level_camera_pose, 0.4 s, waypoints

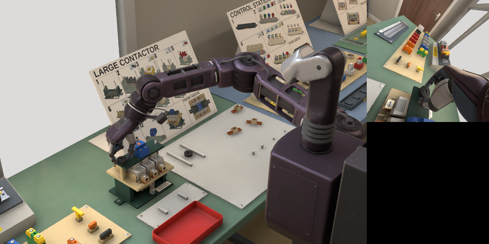R -168 847 1206, 0 100 1, -87 1 -49, 16, tips 12 20 104, 13 58 105, 5 38 52, -8 35 47, -18 35 43. Base. Camera 979, 0 52 85, 100 1 0
R458712551500600501413501451016t500500500i500500500m500500500r500500500l500500500 B500500500

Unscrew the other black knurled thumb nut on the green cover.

R458712551501600500404501528017t500499500i500501500m500499504r500499503l500499502
